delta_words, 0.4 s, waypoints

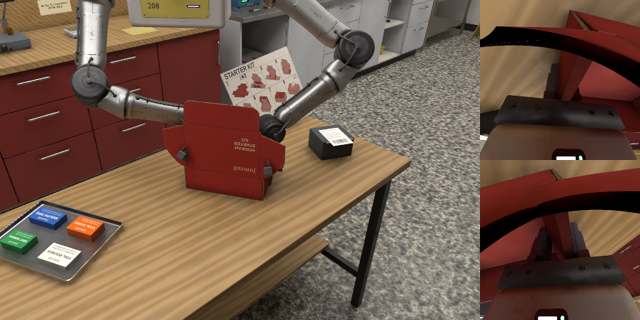R -140 701 1079, -14 99 4, -95 -15 26, 34. L 85 710 1017, 0 100 0, -96 0 27, 9. Base. Camera 740, 0 53 85, 100 0 0

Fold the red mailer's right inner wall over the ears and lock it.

R left 7 down 1 away 3 tipaway 0 close 10 L left 1 down 1 close 9
